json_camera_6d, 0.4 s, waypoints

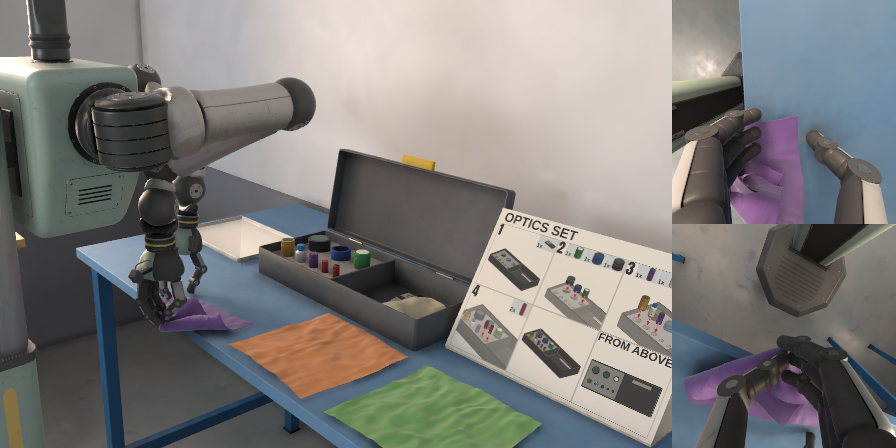R -354 187 1426, -3 95 30, -96 -11 26, 0, tips 0 -3 142, 23 2 144, 0 11 148, -23 2 144. L -361 146 1584, -15 97 19, 74 -2 67, 51, tips 0 35 144, 23 -34 147, 0 -34 147, -23 -34 147. Base. Camera 647, 2 -95 -30
{"right": {"position": [-0.354, 0.187, 1.426], "rotation": [-0.285, 0.278, -0.917, -0.958, -0.115, 0.263], "gripper": 0.000, "thumb": [0.000, -0.003, 0.142], "index": [0.023, 0.002, 0.144], "middle": [0.000, 0.011, 0.148], "ring": [-0.023, 0.002, 0.144]}, "left": {"position": [-0.361, 0.146, 1.584], "rotation": [-0.651, -0.238, 0.721, 0.745, -0.017, 0.667], "gripper": 0.051, "thumb": [0.000, 0.035, 0.144], "index": [0.023, -0.034, 0.147], "middle": [0.000, -0.034, 0.147], "ring": [-0.023, -0.034, 0.147]}, "base": [0.000, 0.000, 0.000]}

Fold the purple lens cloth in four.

{"right": {"position": [-0.353, 0.187, 1.426], "rotation": [-0.287, 0.277, -0.917, -0.958, -0.114, 0.265], "gripper": 0.000, "thumb": [0.000, 0.003, 0.139], "index": [0.023, 0.001, 0.144], "middle": [0.000, 0.001, 0.144], "ring": [-0.023, 0.001, 0.144]}, "left": {"position": [-0.354, 0.135, 1.580], "rotation": [-0.651, -0.237, 0.721, 0.744, -0.008, 0.668], "gripper": 0.043, "thumb": [0.000, 0.028, 0.143], "index": [0.023, -0.030, 0.146], "middle": [0.000, -0.030, 0.146], "ring": [-0.023, -0.030, 0.146]}, "base": [0.000, 0.000, 0.000]}
